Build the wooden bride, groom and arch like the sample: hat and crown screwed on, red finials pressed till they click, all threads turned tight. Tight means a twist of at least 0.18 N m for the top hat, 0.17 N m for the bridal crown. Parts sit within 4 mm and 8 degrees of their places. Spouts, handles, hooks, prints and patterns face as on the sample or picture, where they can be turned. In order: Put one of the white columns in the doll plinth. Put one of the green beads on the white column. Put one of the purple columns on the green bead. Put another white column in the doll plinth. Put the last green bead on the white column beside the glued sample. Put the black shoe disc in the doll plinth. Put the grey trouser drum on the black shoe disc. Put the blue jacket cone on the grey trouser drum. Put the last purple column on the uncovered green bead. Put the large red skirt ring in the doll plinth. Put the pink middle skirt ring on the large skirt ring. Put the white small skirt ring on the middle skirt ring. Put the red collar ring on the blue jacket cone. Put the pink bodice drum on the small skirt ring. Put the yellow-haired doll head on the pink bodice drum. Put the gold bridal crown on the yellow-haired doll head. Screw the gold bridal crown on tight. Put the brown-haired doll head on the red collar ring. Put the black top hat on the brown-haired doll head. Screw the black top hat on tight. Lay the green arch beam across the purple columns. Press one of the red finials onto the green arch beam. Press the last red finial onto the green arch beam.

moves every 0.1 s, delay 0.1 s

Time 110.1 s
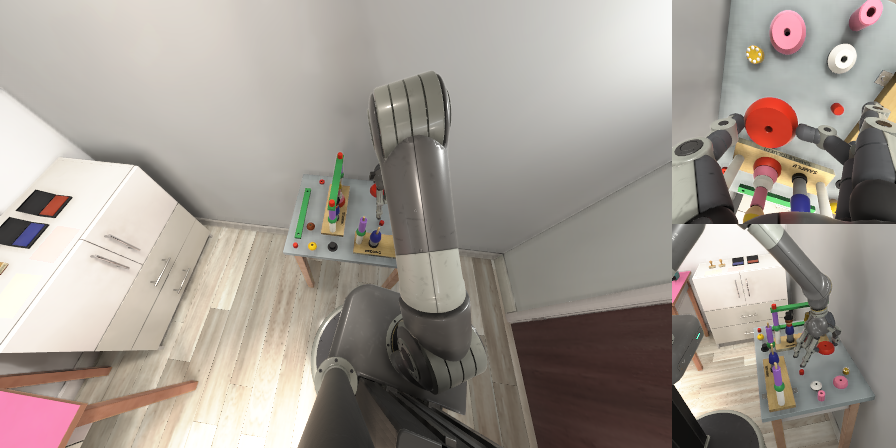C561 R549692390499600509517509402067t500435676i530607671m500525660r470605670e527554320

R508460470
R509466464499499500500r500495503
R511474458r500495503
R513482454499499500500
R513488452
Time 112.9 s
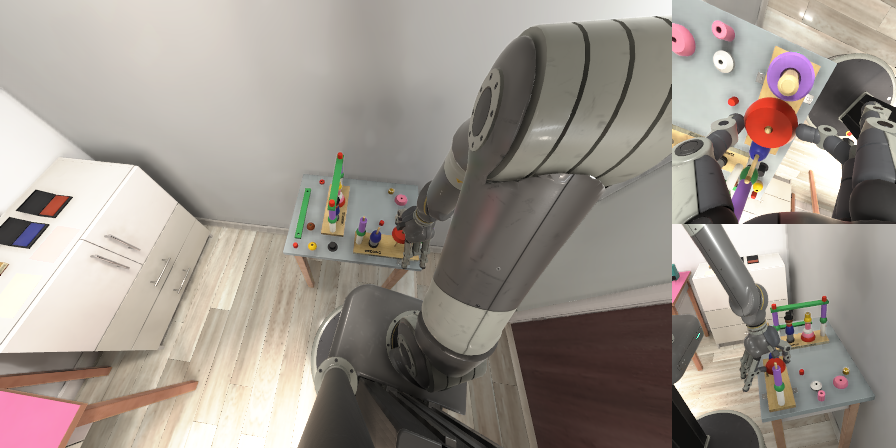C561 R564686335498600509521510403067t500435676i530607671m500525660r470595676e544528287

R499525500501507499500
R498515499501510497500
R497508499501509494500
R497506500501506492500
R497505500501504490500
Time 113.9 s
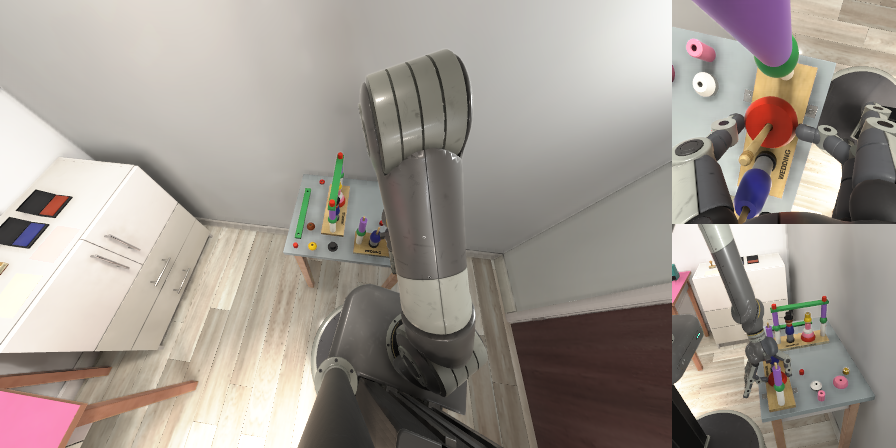C561 R563702335525596511505510401066t500435676i530607671m500525660r470595676e523541304

R498521501501500493500
R499516501500500495500
R499510501500500497500t500504500m500494497e485514507
R500506500t500501500m500498499
Rt500500501m500501500
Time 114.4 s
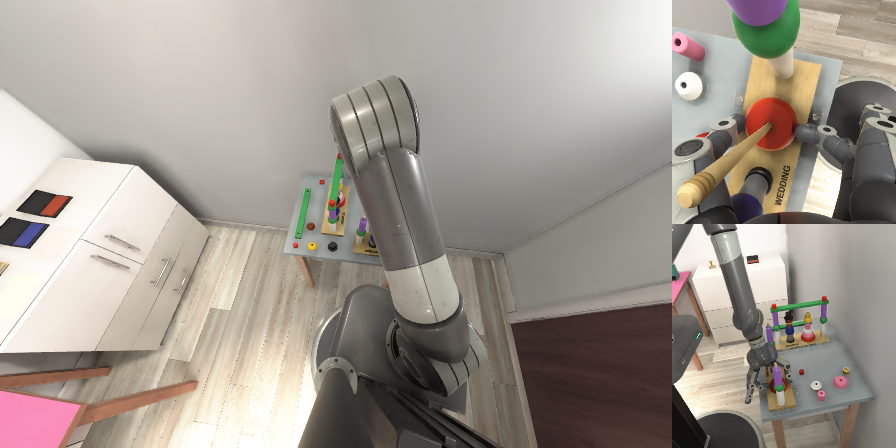C561 R562711335534593513506511401065t500436676i530607671m500524660r470594676e514551312

R500502500498500500500t500499501m500502500
R500500500t500498501m500503500
R500496500499499501500t500496501i500501499m500505500r500502499
R501492500499499503500t500485500i500509494m500521518r500516492
R502488499499500504500t500478500i500513490m500535518r500520489
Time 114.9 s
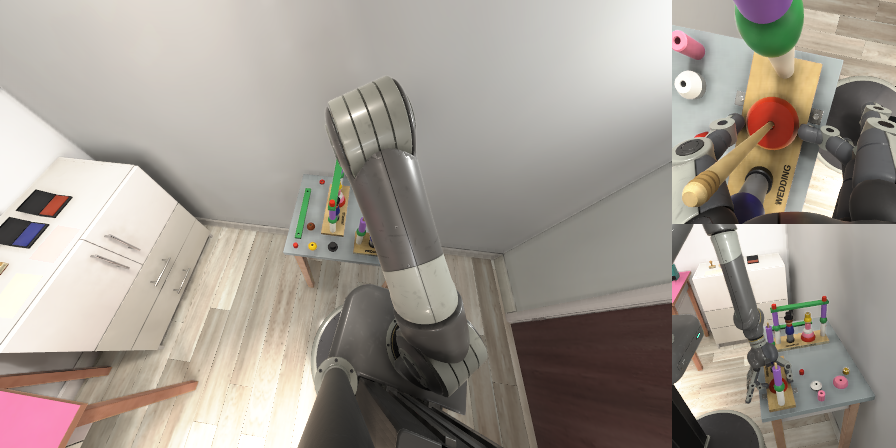C561 R562710335533594511506510401073t500432677i530607671m500529660r470595676e513551311

R501486499500500504500t500482501i500514489m500543514
Ri500510492m500534504r500516489
R500498500t500495500i500506495m500524500r500512491
Rt500495499i500503497r500509493
Rr500504496
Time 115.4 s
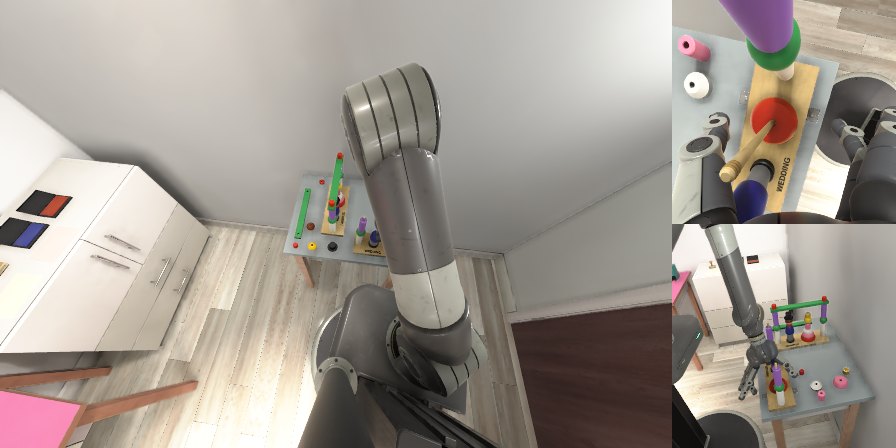C561 R562706335529595511506510401145t500411677i530624658m500580678r470622660e518546308

R501498500i500501499
R500492500
R499484500i500503497r500504496
R500475499t500502500i500504496
R500469499t500505500r500505496
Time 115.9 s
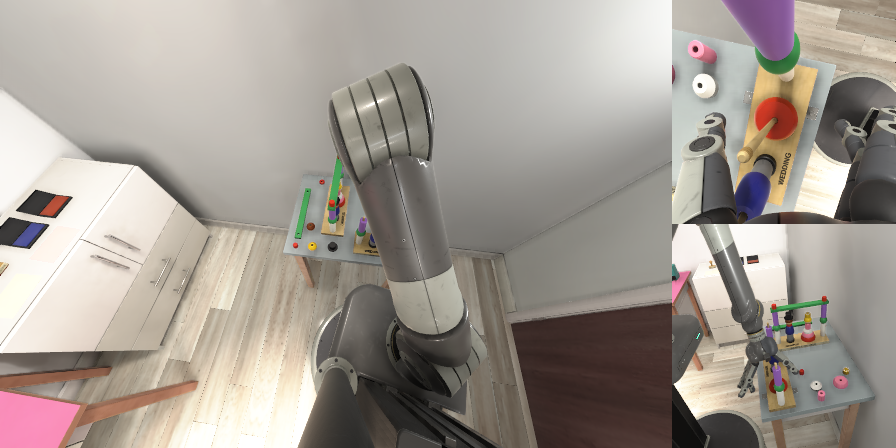C561 R562701335528595511506510401152t500407676i530622660m500582678r470621660e514544303

R500466500t500506500r500505496e478489462
R500465500499500500500t500502499i500504497m500496500r500503497
R500463501t500508499m500488500
R497462505500498500500t500511499m500488500
R488467516500493500500t500511500m500488500
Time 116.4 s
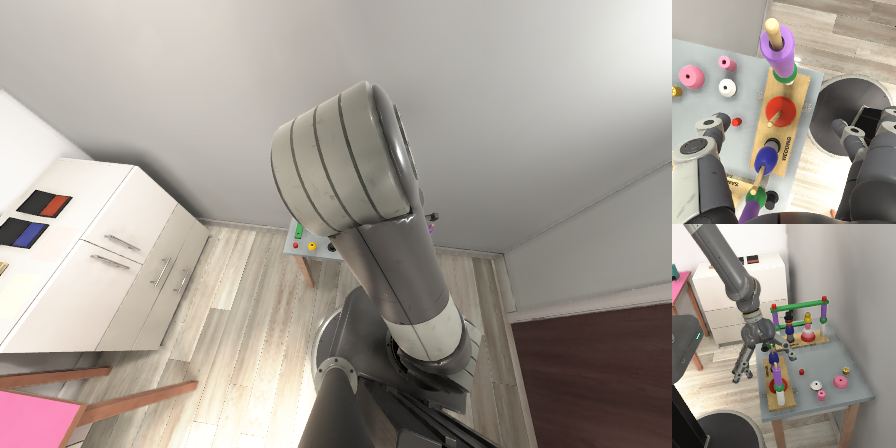C561 R562681335527596511507510401136t500416676i530624658m500575678r470622659e505537282

R481474527499488501500t500509500m500488500
R478486535498485502500t500507500m500488500
R479497538498483502500t500507500m500488500
R483501537499482502500t500508499m500488500
R487501535499482503500t500509499m500488500
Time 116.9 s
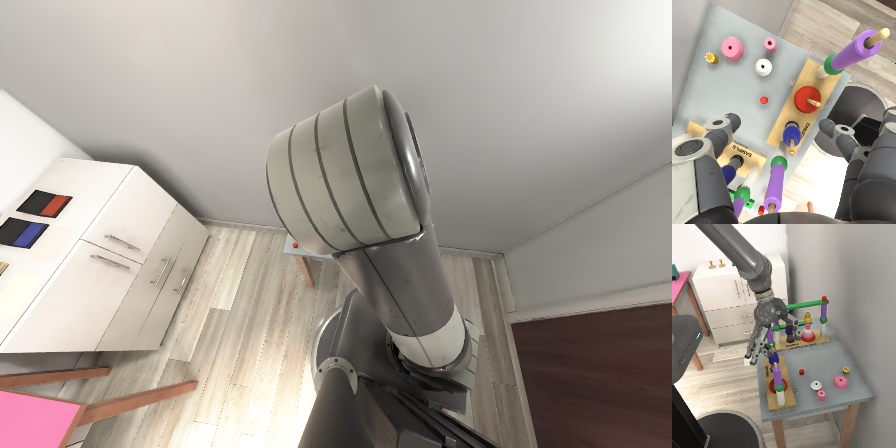C561 R551672351521597515532507406105t500429676i530625657m500558678r470621660e505535277

R492501534498482503500t500509499m500488496
R496502534498482503500t500510500m500488491
R501504533498483503500t500510500m500491490
R505506532498483503500t500510500
R510515531498482502500t500510500m500497494
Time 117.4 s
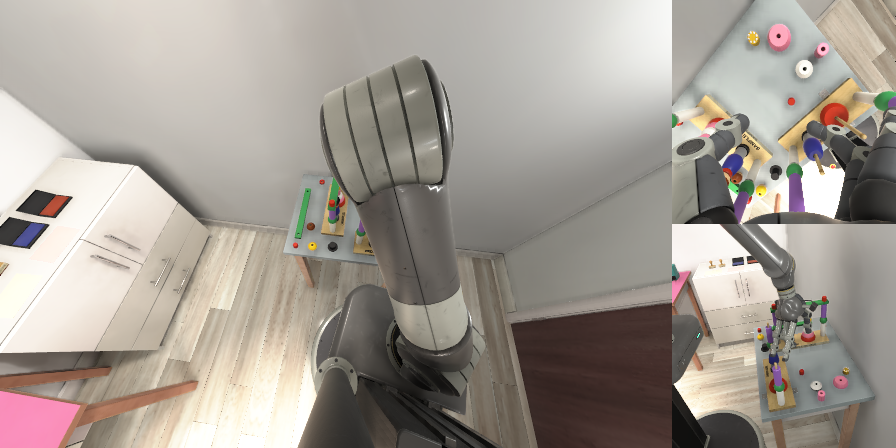C561 R548674370511598515562505421075t500441676i530625657m500540669r470621660e513537291

R515524530498482502500t500510498
R520530528498483502500t500512491m500499498
R524532527498483502500t500512488
R528532526498483502500t500505499i500499501m500497499r500502498
R532532525498483501500t500499501i500499500m500501500r500503497
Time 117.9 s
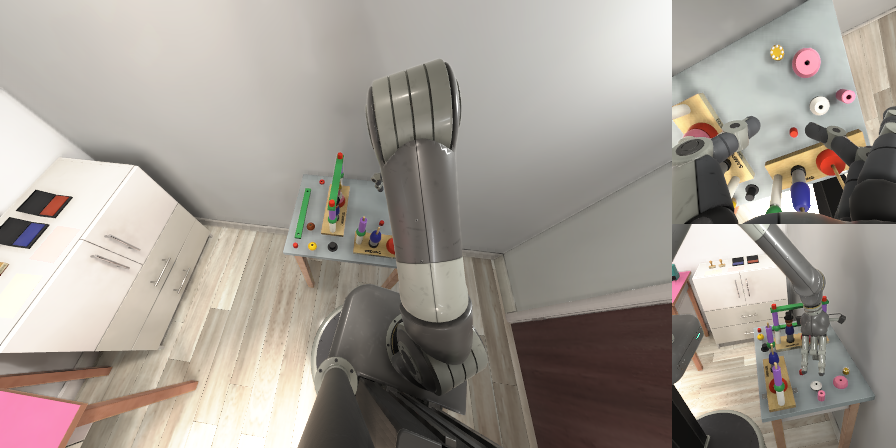C561 R558688386503599512585504447056t500458668i530625657m500538665r470621660e526547313

R535531523498484501500t500501496i500500499
R536530520498485501500t500502498i500499500m500498500
R531527515498488500500t500501497i500501499m500501500
R524525511499491500500t500501496i500500501r500505496
R513519506500495500500t500501496m500501500
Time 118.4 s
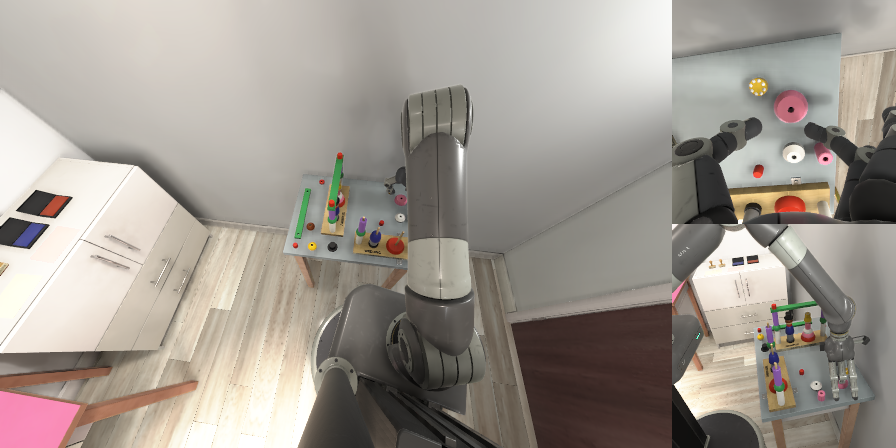C561 R575705397499600507596503472054t500459666i530624657m500537665r470621661e543564330

R506513502i500501500
R502506500
hold
hold
hold
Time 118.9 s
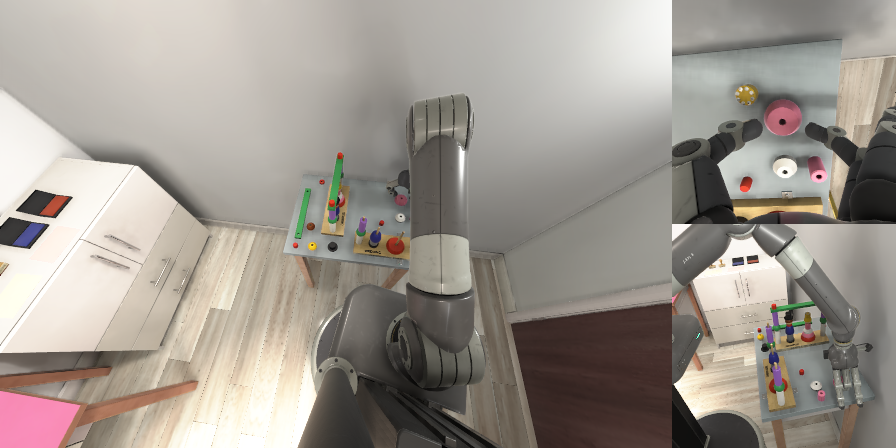C561 R578710399499600507597503474054t500460663i530625657m500538665r470625657e547569334

hold
R499507500
R499513500t500502497m500496495
R500515500t500504495m500495495
R500512500t500504496m500495496
Rm500496499
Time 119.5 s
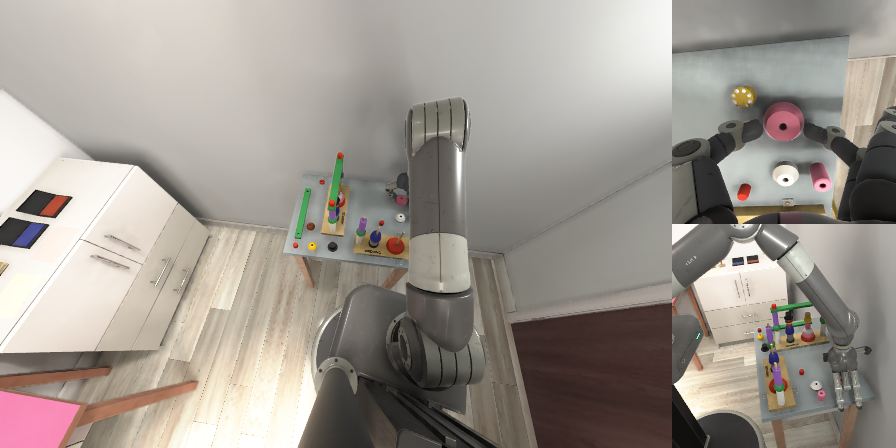C561 R578714399499600507597503475048t500462660i530624657m500534661r470625657e547572335

R500502500t500501500m500499500
Rt500500504i500499500m500496499r500498502
Rt500503503i500496503m500492497r500495505
Rt500505501i500492507m500489496r500493506
R501499499t500506499i500492506r500492507
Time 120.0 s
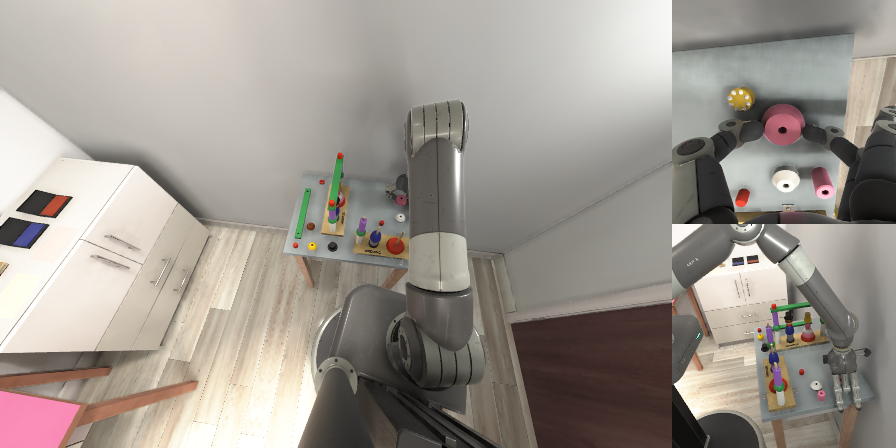C561 R577716399499600507597503474047t500462661i530621661m500533660r470624658e547573336

R501497499t500508496i500494505m500489496r500492506
R500492500i500494504r500492506
R499485499500499500500i500493504m500490497r500492506
R498475494500497500500r500492505
R497467488500493500500i500494504r500493504
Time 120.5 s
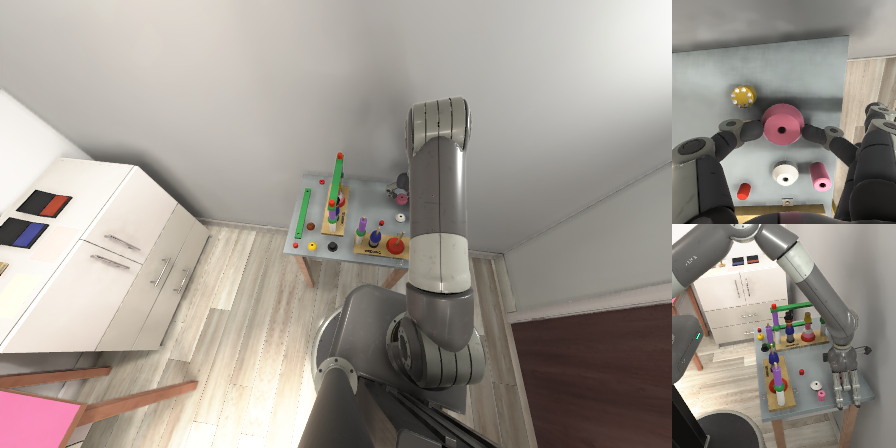C561 R578712398499600507597503475047t500462661i530609669m500532660r470612667e547570334

R495469478500488500500i500493504m500489496r500497502
R493475470499484500500r500495503
R492477467499482500500i500497501r500494503
R491477467500482500500i500498501r500497502
R492477466499482500500i500497501r500498501
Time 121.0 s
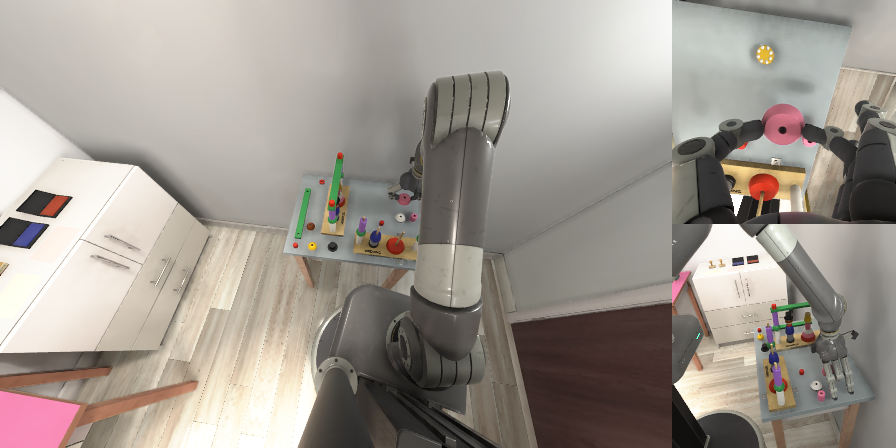C561 R574697385498600507600502499047t500463660i530600674m500533661r470603673e548553322

R492477466499482500500i500496502r500498501
R491478467499483500500r500499500
R492478467499483500500i500497501r500499500
R492477467499482500500r500498501
R492477467499482501500
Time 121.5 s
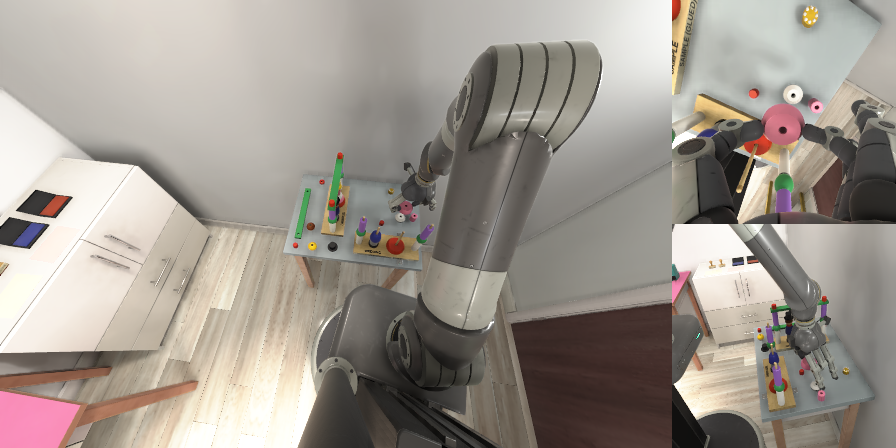C561 R570684367496600507594502533047t500463660i530596676m500533661r470600674e550537305

R492477467499482501500r500497501
R492478467499482500500
R491479467499483500500
R492483468498484500500r500498501
R494499475498486500500
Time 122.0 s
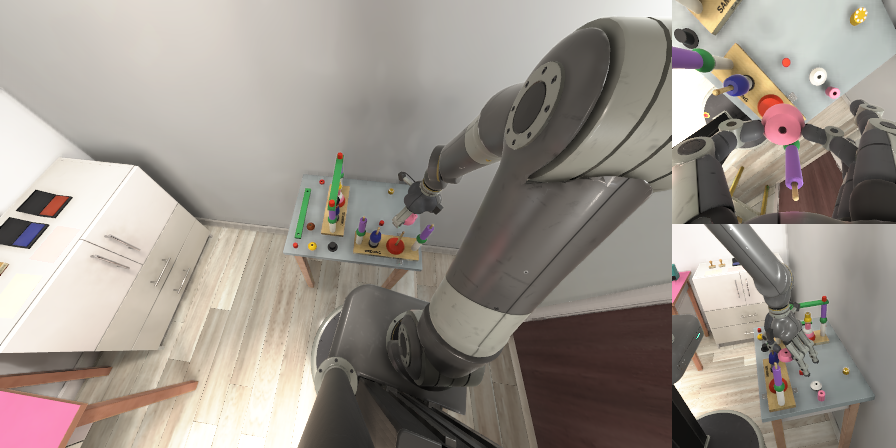C561 R565671348494600505577502563047t500463660i530595676m500533661r470597675e551526284

R496515483499490500500
R498518491499495500500
R499513497
R500507500
hold
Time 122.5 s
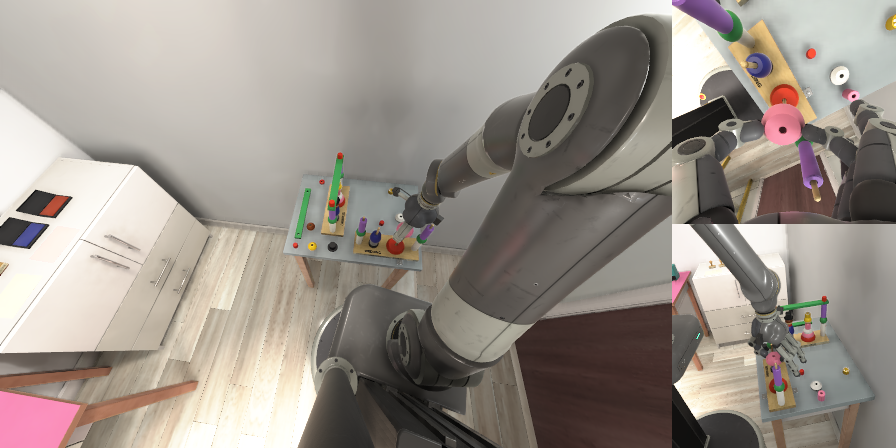C561 R563676339494600502566502575047t500463660i530595676m500533661r470595676e552526283

R500500500
hold
hold
hold
hold
R500503500501500501500
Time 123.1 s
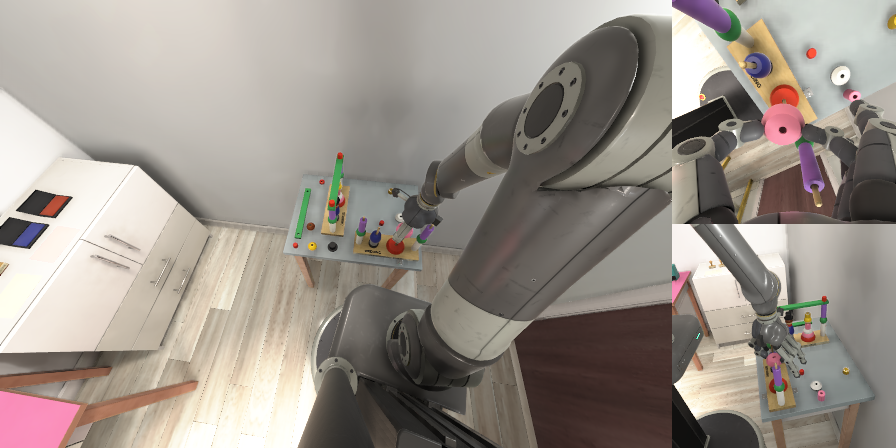C561 R563677340494600502566503575047t500463660i530595676m500533661r470595676e552526283

R501506500
R501508500501500500500
R500510500
R500515500499500499500t500508496m500489497
R500520500498500498500
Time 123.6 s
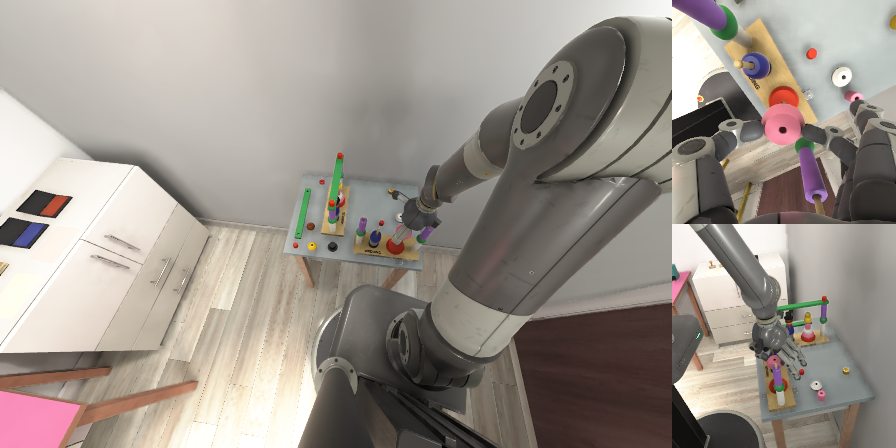C561 R563680340493600504566502575047t500463660i530595676m500533661r470595676e553527286

R500524501497500496500
R499526501496500495500
R499525501496500494500
R500524501495500494500
R500528501496500496500
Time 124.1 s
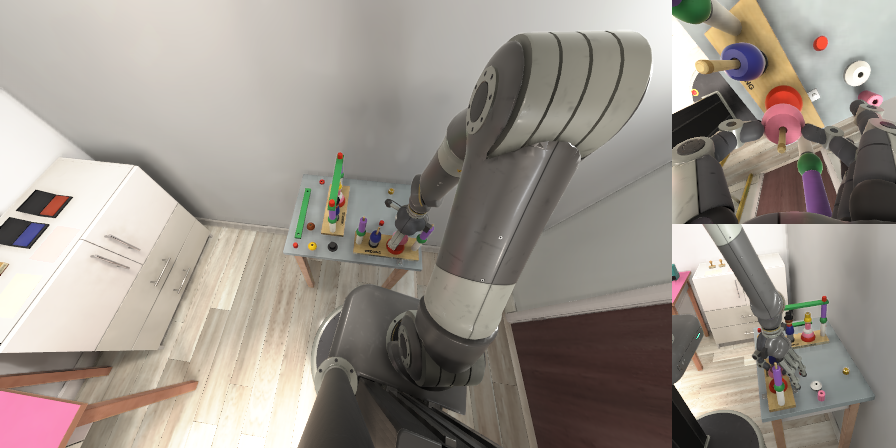C561 R563693339500600497567502575047t500463660i530595676m500533661r470595676e549535301

R500531501498500497500
R499523501497500495500
R499511501495499493500t500506498m500492498
R499504501495499494500t500502499m500497499
R500502501497500496500t500499501m500501501
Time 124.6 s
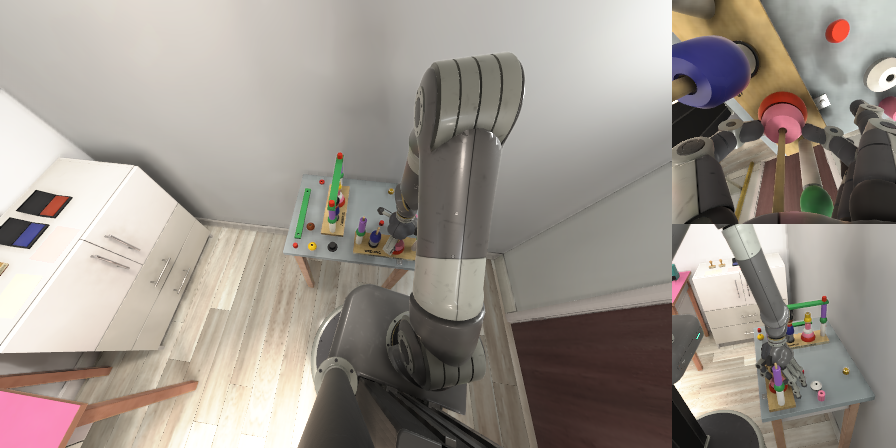C561 R563706340510599489566502575047t500462660i530595676m500533661r470595676e539546314

hold
Rm500501502
hold
hold
R500493499
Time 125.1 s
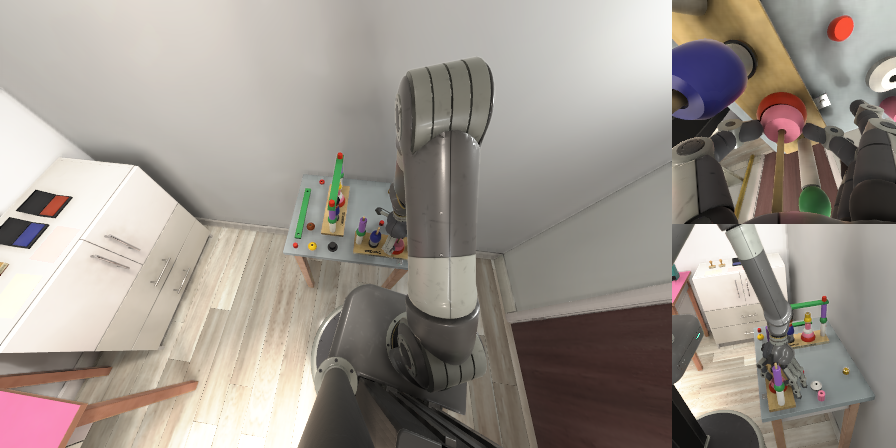C561 R563706340513598486567501575049t500461661i530595676m500534663r470595676e535547315

R500484500t500502498i500530481m500501500r500530481
R499471500t500505497i500527484m500497498r500526483
R499460500t500506497i500515491m500495498r500515491
R498453504499499501500t500500499i500509492m500502500r500510492
R495454510500497501500t500501500i500503497m500499500r500504497
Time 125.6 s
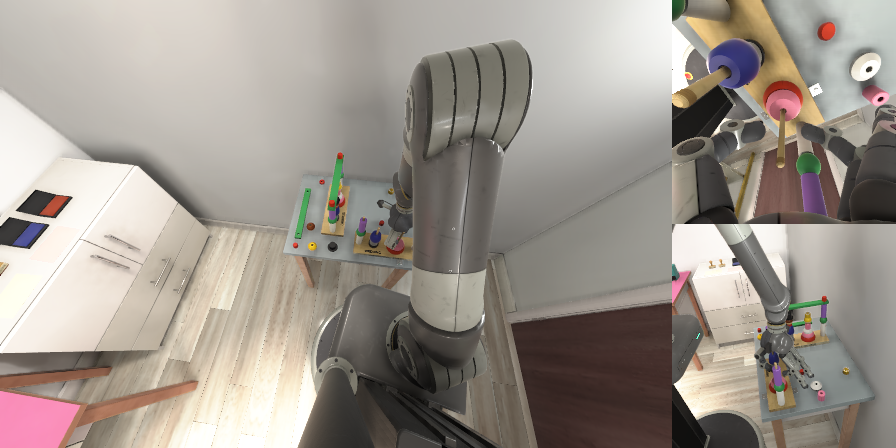C561 R563691340513598487566501575042t500466658i530618663m500531662r470618662e535539306

R490468524501493502500t500499500i500507494m500502498r500506495
R488485537502489503500
R493506543503487504500
R502522542504487505500
R511532536504488505500r500501499
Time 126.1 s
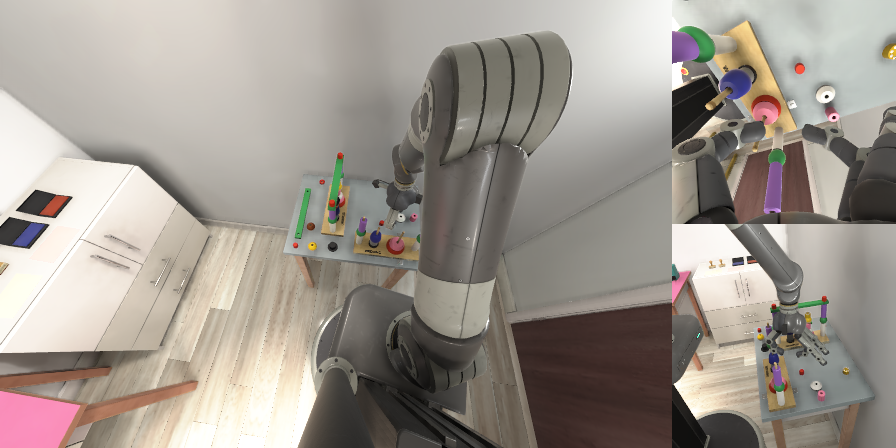C561 R559683357509599493552501586044t500465658i530625657m500533660r470624658e537535300

R517537530503489505500
R522539525503490505500
R526538521504491504500
R524534516503493503500
R520528511502495503500
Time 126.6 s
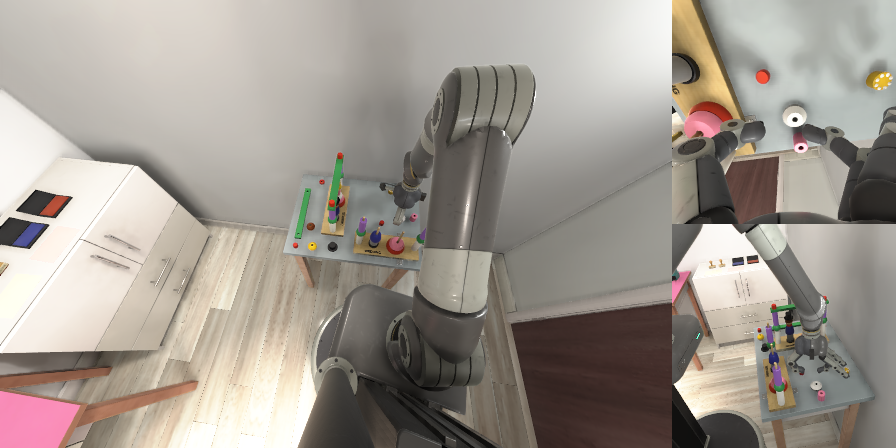C561 R569703372502600498534501594045t500465658i530625657m500533660r470625657e550550319

R512521507
R506514502502499501500
R501506500
hold
hold
